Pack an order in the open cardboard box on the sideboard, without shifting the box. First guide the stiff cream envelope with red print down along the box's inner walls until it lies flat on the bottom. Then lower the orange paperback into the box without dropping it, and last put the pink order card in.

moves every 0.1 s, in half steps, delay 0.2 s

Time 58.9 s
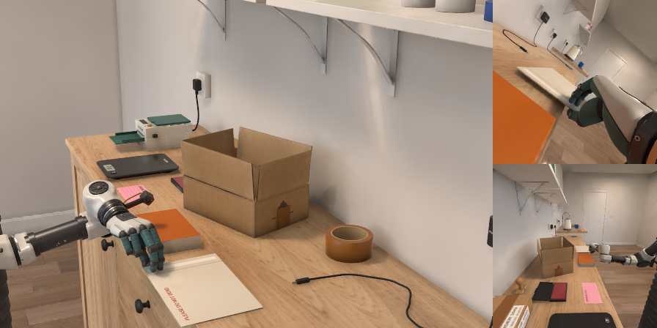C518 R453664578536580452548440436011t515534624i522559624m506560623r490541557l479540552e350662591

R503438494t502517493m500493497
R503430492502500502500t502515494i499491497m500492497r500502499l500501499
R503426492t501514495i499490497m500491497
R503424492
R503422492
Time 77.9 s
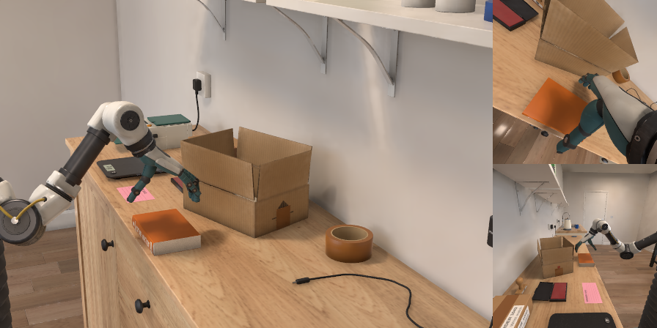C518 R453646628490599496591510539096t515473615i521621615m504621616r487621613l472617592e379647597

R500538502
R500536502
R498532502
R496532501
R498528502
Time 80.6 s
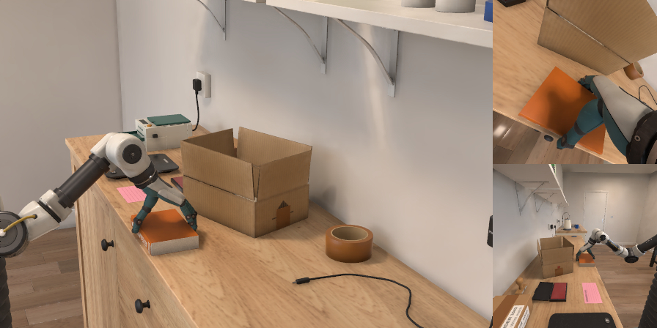C518 R453664628491600496591510539096t515477618i521614619m504605625r488608621l472604603e371654597

Rt499528506i500488504m500490501r500495501
Rt498526505m500488502l500498501
R499500504500500500500t497526504m500488501
hold
Ri500492502r501495501
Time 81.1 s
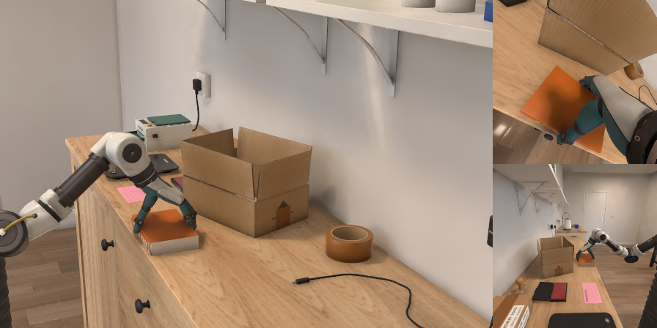C518 R453664628490599496591511540096t517483620i521608622m504607625r487606622l472604603e371653597

Rt496525504m501488501r501494501
hold
Rt493524504i500490503
hold
hold
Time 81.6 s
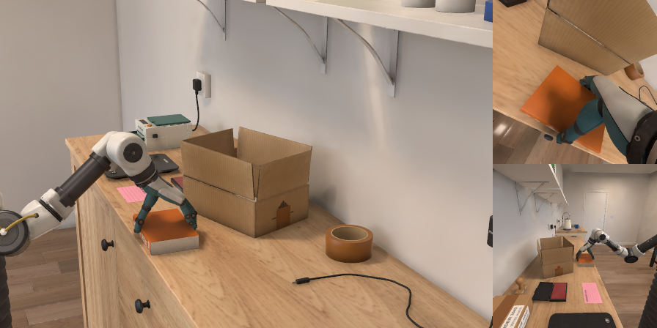C518 R453664628490599496591511540096t518484621i521608621m504607625r487606621l472604603e372653597

R498494500
R498478500t492524504i501491503r501493502
R498462500
R500448500499500496500
R509434495497498491500
R525418486494496487500
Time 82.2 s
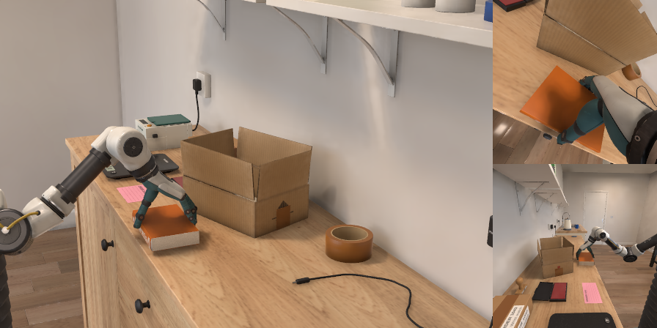C518 R453658627490599496591511539096t516483621i521608622m504607625r488606622l472604603e374651597

R532408479492494485500t492524503r501494502
R534406475491494482500
R535404473491494482500
R534402475491494482500t491521503m501485502r501492502l500497502
R534400479492494485500
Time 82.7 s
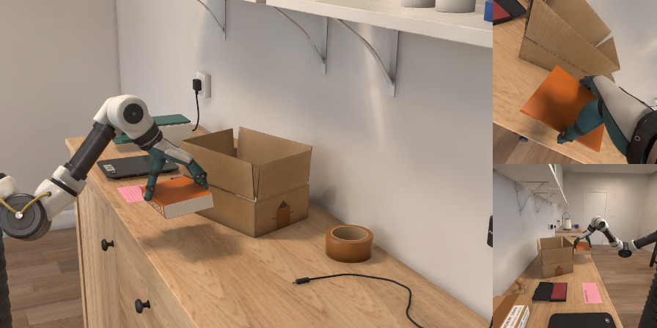C518 R462638622503599489590502543096t516484622i521609621m504608625r488607622l472604602e382644597

R533400481492494487500
R534402491494492489500t492521502l500495503
R539402506497488491500
R544412527501486494500
R546426552504482499500
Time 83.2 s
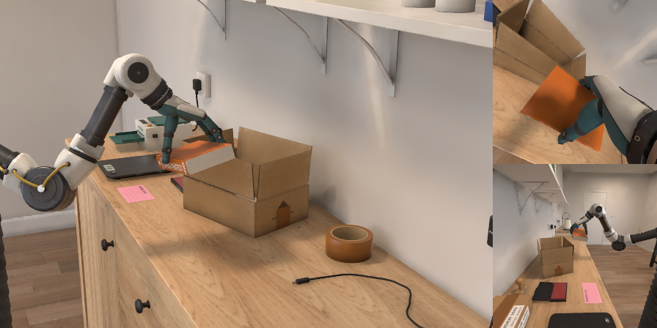C518 R472612617516597484587494549096t515484621i521609621m504608625r488607622l472604602e395629603

R545444572506482503500
R539458585505484505500t492519502
R533470595503484505500
R528476600503486505500
R526480602504490503500
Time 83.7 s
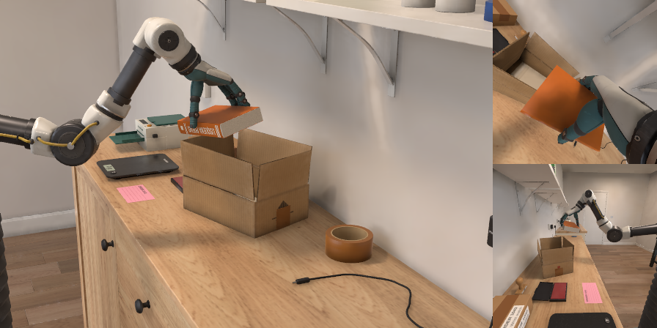C518 R485597634516598491578494562096t515484622i521609621m504608625r488608622l472604602e405609623

R524482601504492501500
R523484595
R521486584502498498500t493519502l500494503
R514488565
R508492538501500496500
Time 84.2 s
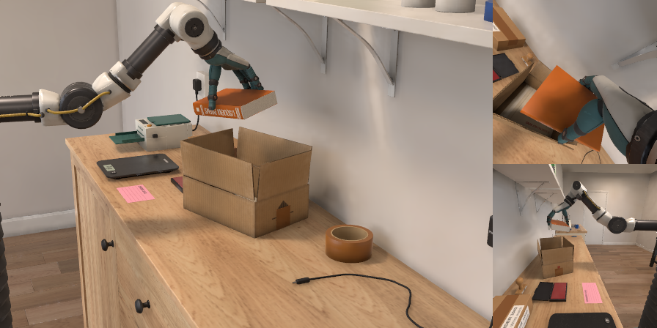C518 R493594660513599494573494568096t515484622i521609621m504608625r488608622l472604602e405592641

R503494519t494519502i500489503l500496502
hold
hold
hold
R496496501
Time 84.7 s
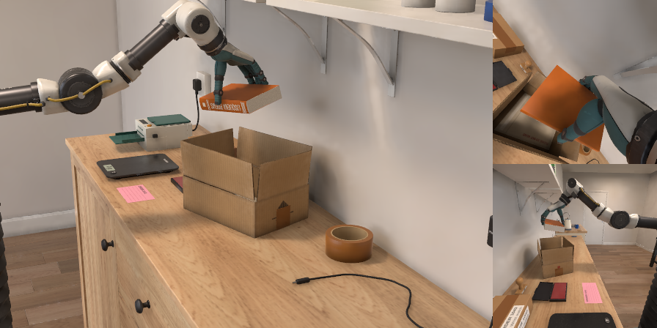C518 R496593668515599495573493568096t516484622i521609621m504608625r488607622l472604602e404585646

R496508501e504510499
R498526502500502500500e508532501
R498546502e512554504
R498548502500500500500e512560502
R496536501e510552500
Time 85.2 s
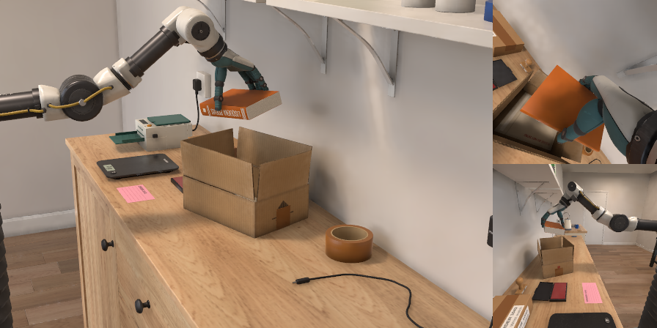C518 R496598668514599495573493568096t516484622i521609621m504608625r488607622l472604602e404589646

R494524499500500500500e510540502
R492516499e512538502
R490508500e512534502
R492494501500500498500
hold
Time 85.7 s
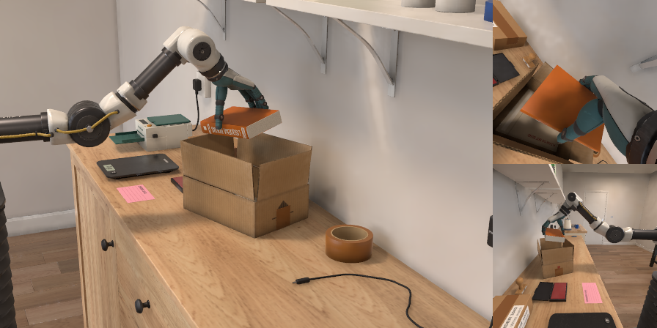C518 R496609668514599495573493568096t516484622i521609621m504608625r488607622l472604602e407604647

hold
hold
hold
R500518502499500504500
R498538502499500508500
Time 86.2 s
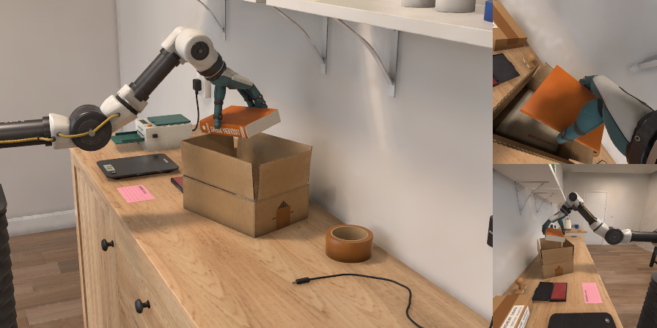C518 R496608668515599495573492568096t516484622i521609621m504608625r488607622l472604602e408607647

R498558502496500512500
R498568500496500513500
R498572502496500513500
R498574502498500514500
R498574502498500514500
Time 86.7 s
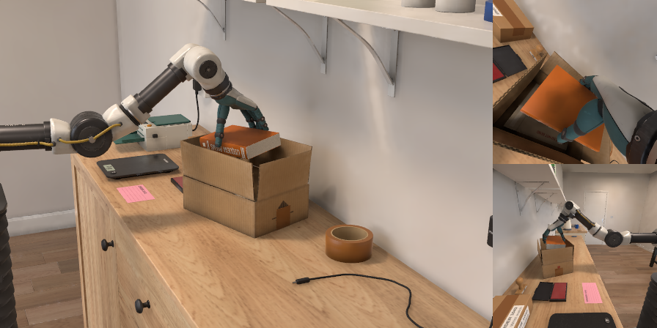C518 R496625668504600492573502568096t516484622i521609621m504608625r488608622l472604602e408612646

R498572500496500513500
R496572499496500513500
R496570501496500512500
R496562501498500510500
R496550501499500506500
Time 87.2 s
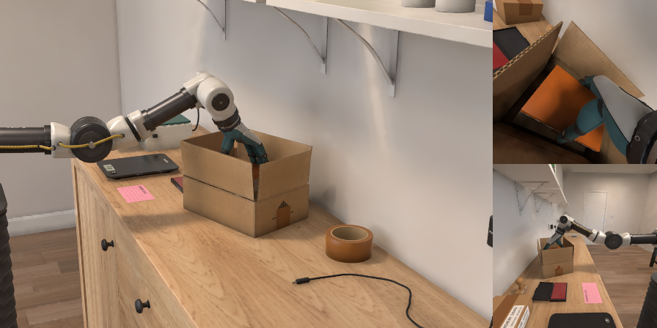C518 R496644668492599490572513568096t516484622i521609621m504608625r488608622l472604602e408614646

R496538499
R494532499t493519502i501490503m502484502
R492524501
R494514501
R494504501
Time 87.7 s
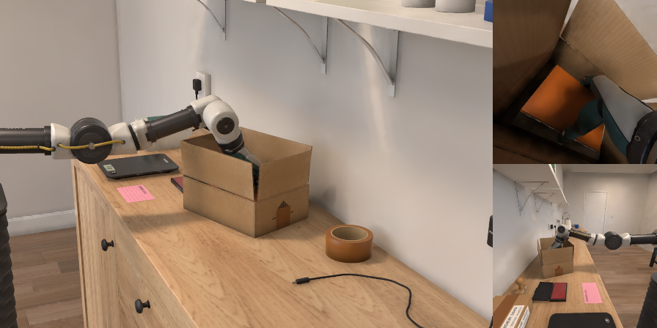C518 R496658667488599489572517568096t516484622i521609621m504608625r488608622l472604602e408615646

hold
hold
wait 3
R492492499
R490492498
hold
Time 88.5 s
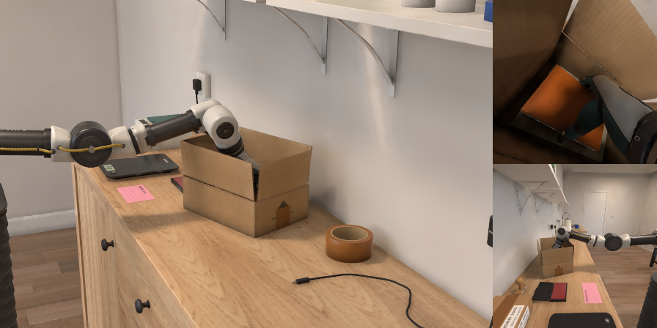C518 R496660668488599489572517568096t517485622i522609621m505609625r488608622l472604602e408617646

hold
hold
R494496499
R494498501
R494502501
R494502501
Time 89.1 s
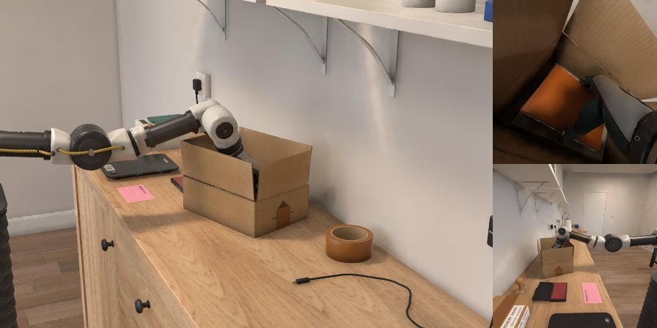C518 R496660667488599489572516568096t517485622i522609621m505609625r488608622l472604602e407618646

R494502501
R494494501
hold
hold
hold
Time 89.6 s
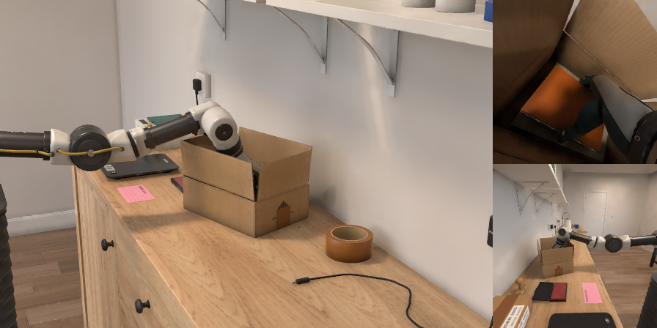C518 R496661667488599489572516568096t517485622i522609621m505609625r488608622l472604602e407619646

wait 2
R494496499t494513502i500493502m500489501r500494502l500496502
Rt499504501i500498501m500497501r500498501l500499501
Rt500499499i500501499m500501499r500501499l500501499
Rt500497499i500503498m500503498r500503498l500502498
Rt500495498i500506496m500505497l500505497
Rt499489493i500512492m500508494r500508495l499510493
Rt498494496i500508496m500505496r500506496l500506496
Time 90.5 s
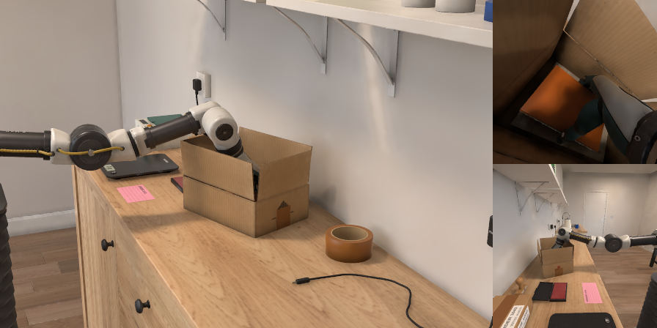C518 R496661667488599489572516568096t517482621i522611620m504610624r488609621l472605601e407619646

Rt498498498i500502500m500502498
Rt501502500i499495504
Rt501503501
Rt500502500
Rt500501501i500499501
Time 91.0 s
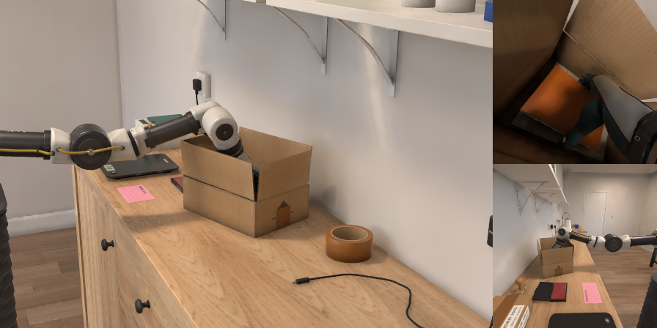C518 R496661667488599489572516568096t516476617i521619616m504616620r488616616l472613596e407618646

hold
Rt499500500
R494492501
R494478501
R494460501
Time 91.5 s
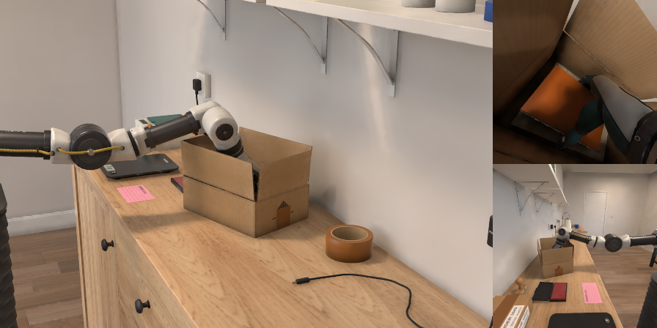C518 R496660667488599489572516568096t516478618i521616619m504616620r488616616l472613596e407618646

R494440501501500496500
R494424501501500492500
R492410499502500486500
R492394499505500481500
R492390499505500481500
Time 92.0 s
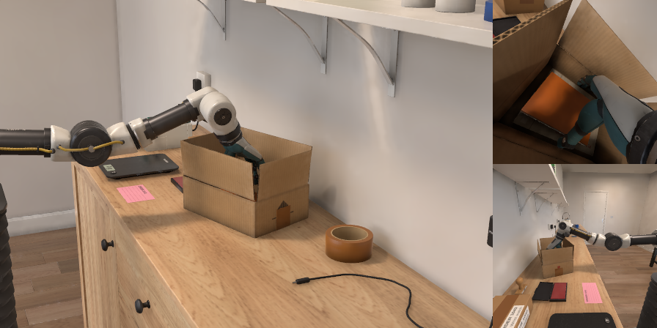C518 R496649667491599489572514568096t515478618i521615619m504616620r488616616l472613596e408616646

R494392499505500481500
R494398501505500481500
R494414501503500484500
R496442501502500490500
R496466501501500494500
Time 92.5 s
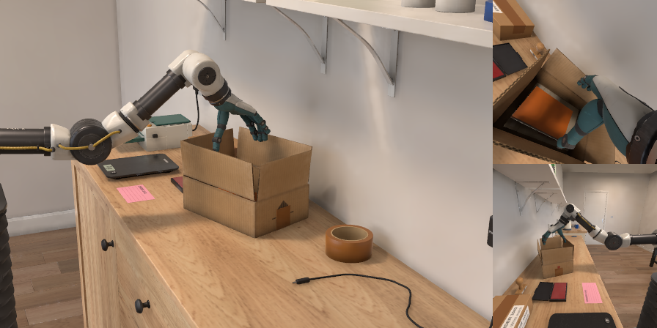C518 R496621667509599494573497568096t515478618i521615619m504616620r488616616l472613596e408615646

hold
hold
R496496501
hold
hold
R500496502
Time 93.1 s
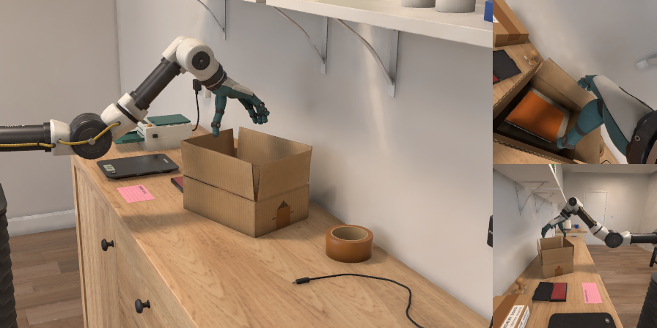C518 R495613667514599495573493568096t515478618i521615619m504616620r488616616l472613596e408612646

hold
hold
hold
R484486514505496497500t500506504i500493505m500492505r500493504l500493505
R469474527511490496500t500512506i500488506m500488505r500488506l500490507
R450462545515484492500i500485506m500487505r500488505l500491506
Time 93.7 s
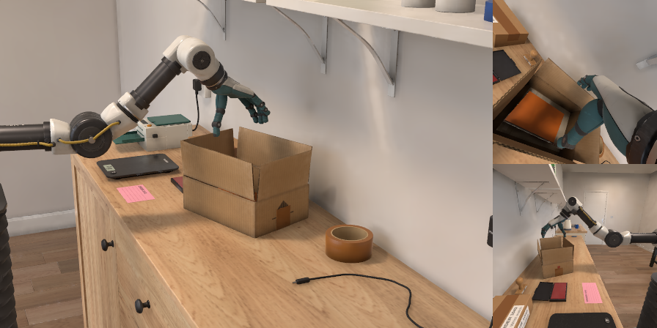C518 R496613668514599495573493568096t515478618i521615619m504616620r488616616l472613596e408612647

R432456556518480491500t500512504i500484503m500488502r500489502l500490506
R419464560520478489500t500510502i500490500m500488501r500487500l500492504
R412476557520478487500m500488500r500488500
R406494554518478489500i500492499m500488500r500488500l500492503
R403510549518478491500t500506500i500489500m500488500r500487500l500492503
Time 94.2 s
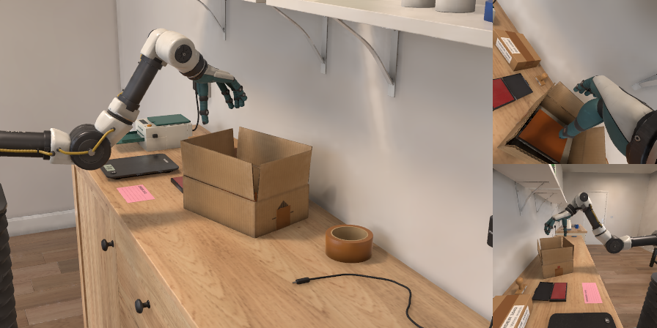C518 R482605680522597512561477576088t515494624i521594626m504599625r488599621l472599605e406621649

R403528547516476490500t500511500i500488500m499488500r500488500l500481503
R408542542515476492500t500511500i500488500m499488500r500488500l500484501
R419556539515474496500t500510500i500494500m500493500r500495500
R427570539512472498500t500510500i500495500m500495500r500495500
R439580537510470502500t500510500i500496500m500496500r500496500
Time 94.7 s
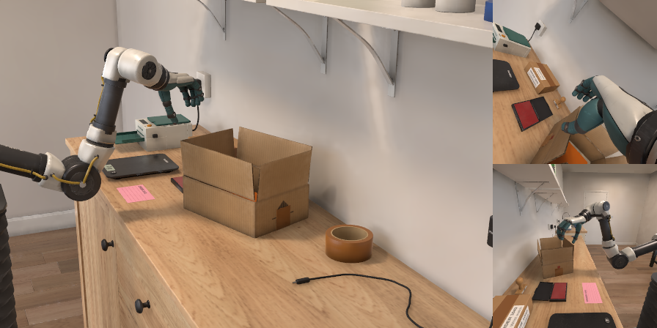C518 R458609694528591532541459581059t515506625i521580625m504580626r488580621l472579610e397643653

R449588536508470503500t500499500i500499500m500499500
R460594536508468503500t500506499i500494499m500496499
R468594535507468505500t500504500i500499500m500499500
R477588531507472507500t501510499i500496500m500498500
R484576524507476507500t500502500i500502500m500501500
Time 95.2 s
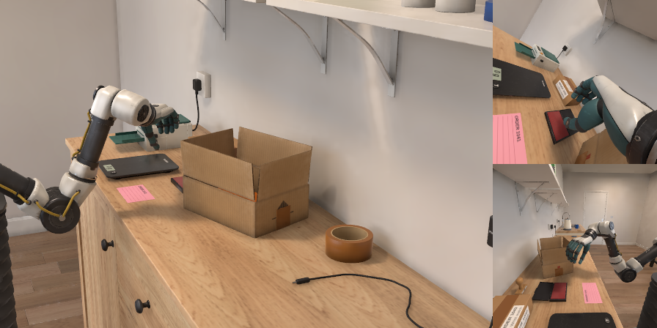C518 R442632704517587546518451585045t515514625i521574625m504574625r488574621l472576609e383662650

R490552515505484505500
R493526507504492503500
R495508503
hold
R498498502500500500500
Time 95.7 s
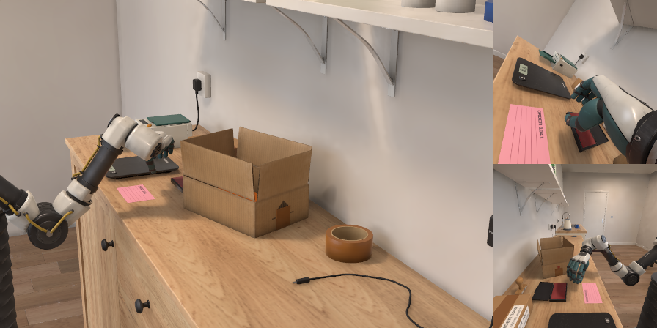C518 R438649710503585553504447585038t515520624i521573625m504573625r488574621l472576609e378669645

hold
hold
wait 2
R500498500
hold
R498496502
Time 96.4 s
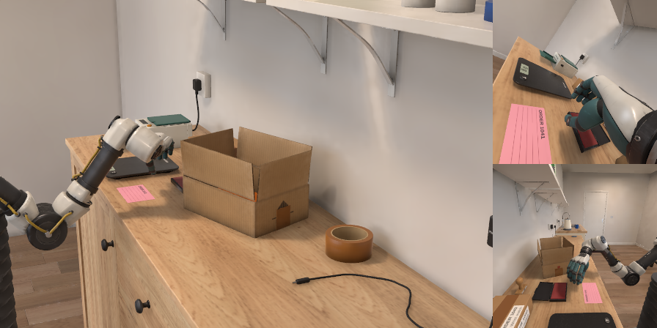C518 R438650710502585553504447585038t515520624i521573625m504573625r488574621l472576609e377669645

hold
hold
R498516502
R498536502
R496544499
R498540500
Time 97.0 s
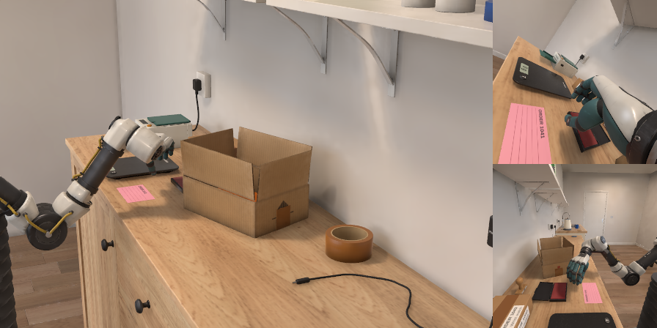C518 R438652710503585553504447585038t515520624i521573625m504573625r488574621l472576609e377670645

R498530502
R498518502
hold
hold
hold
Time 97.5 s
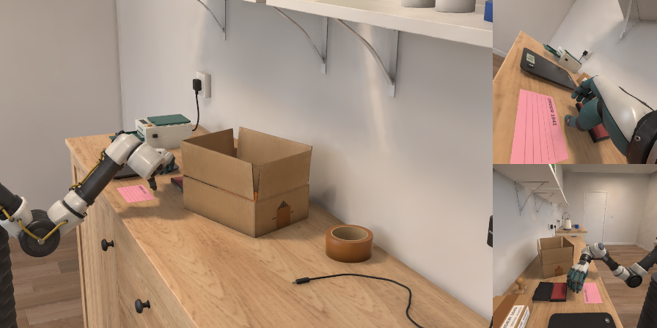C518 R438661710502585553504447585039t515520624i521573625m504573625r488574621l472576609e373673643

R498498502
R498502502
R492502499
R485504495
R479502493
R473500490
R471502489t501496501
